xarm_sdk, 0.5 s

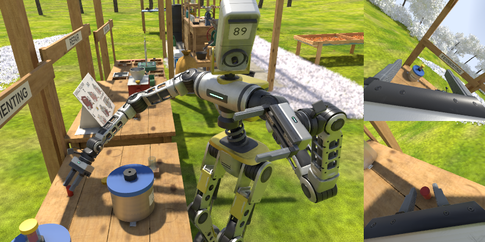R 666 -340 50, 75 16 -64, 20 -98 0, 42. L 407 399 518, 92 -39 -7, -33 -84 42, 110. Base. Camera 865 740 828, -55 -71 -44, -78 62 -3
right.set_servo_cartesian([666.2, -340.1, 50.3, -179.8, -50.3, 11.5])
right.set_gripper_position(322)
left.set_servo_cartesian([407.4, 398.9, 518.0, 99.5, -64.8, 58.2])
left.set_gripper_position(850)
base.move(0.0, 0.0, 0.0)

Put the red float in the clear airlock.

right.set_servo_cartesian([666.2, -340.9, 50.2, -179.8, -50.3, 11.5])
right.set_gripper_position(159)
left.set_servo_cartesian([407.5, 398.9, 518.0, 99.4, -64.7, 58.2])
base.move(-0.3, -0.1, 0.0)
